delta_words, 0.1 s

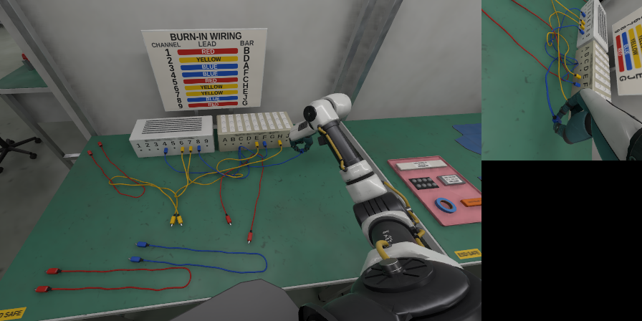R 244 519 555, 34 93 15, -90 28 35, 0, tips 16 36 124, 19 58 125, 6 45 63, -10 43 56, -22 41 51. Base. Head -25 44. Camera 1435, 1 73 69, 100 -1 0

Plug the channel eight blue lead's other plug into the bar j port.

R left 1 close 1t505522491i501477489m500500500r500500500l501500501 B498482509 E501500
